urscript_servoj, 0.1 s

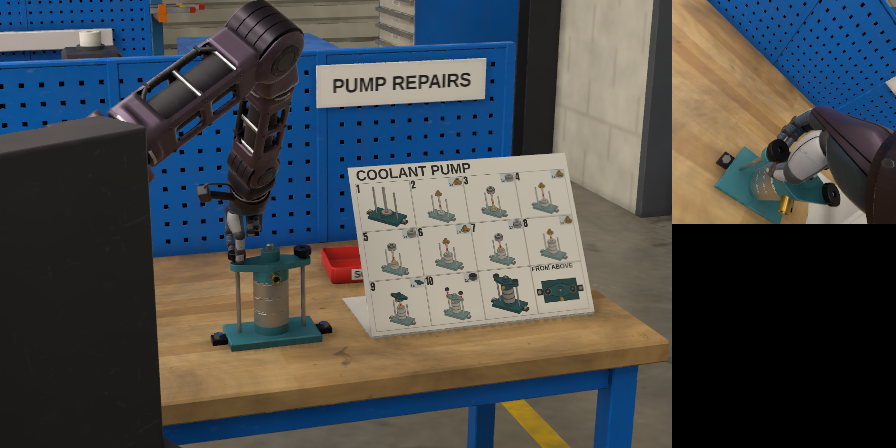R joints 20 127 -77 111 4 -3 119, 243 -563 159, 0 0 -100, 86 -52 0, 31, tips 14 18 104, 19 62 106, 5 60 105, -8 35 47, -19 35 42. Torso joints 674. Base. Camera -1010 488 712, 67 -68 -30, -72 -70 0
servoj([0.3574, 2.2139, -1.3486, 1.9310, 0.0785, -0.0471, 2.0790])
rq_move(157)
set_thumb([0.014, 0.018, 0.104])
set_index([0.019, 0.062, 0.106])
set_middle([0.005, 0.060, 0.105])
set_ring([-0.008, 0.035, 0.047])
set_little([-0.019, 0.035, 0.042])
set_torso([0.674])
set_base([0.000, 0.000, 0.0000])

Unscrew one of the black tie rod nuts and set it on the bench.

servoj([0.0377, 2.2724, -1.1425, 2.0567, 0.4060, -0.3937, 2.3729])
rq_move(152)
set_thumb([0.014, 0.017, 0.104])
set_middle([0.005, 0.061, 0.105])
set_ring([-0.008, 0.035, 0.049])
set_little([-0.019, 0.035, 0.044])
set_base([0.000, 0.000, 0.0006])
